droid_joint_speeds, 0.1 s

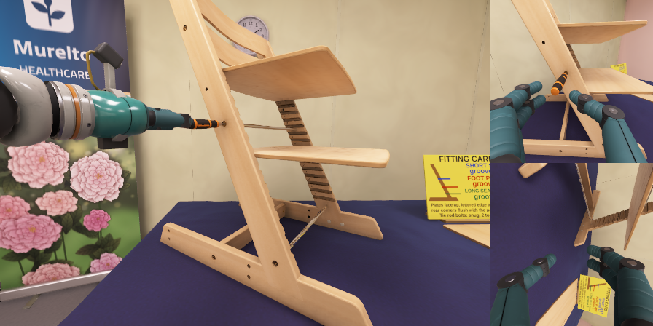R joints 1 91 -14 119 35 -17 51, 485 -388 221, 83 25 -49, 47 15 87, 46, tips 0 -32 145, 12 31 147, -12 32 146. L joints 88 79 -93 129 152 47 27, 549 149 392, 90 -45 1, -44 -89 -9, 38, tips 0 5 144, 12 -51 147, -12 -48 147. Torso joints 484. Base. Head 5 7. Camera 200 8 363, 99 9 -13, 9 -100 0

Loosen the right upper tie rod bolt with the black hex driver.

[0.00, 0.00, 0.00, 0.00, 0.00, 0.00, 0.00, 0.63, 0.000, 0.000, 0.000, 0.000, 0.000, 0.000, 0.000, 0.000, 0.000, 0.10, -0.02, -0.27, -0.10, -0.31, 0.01, -0.96, 0.70, 0.000, 0.000, 0.000, 0.000, 0.000, 0.000, 0.000, 0.000, 0.000, 0.000, 0.000, 0.000, 0.00, 0.00, 0.00]
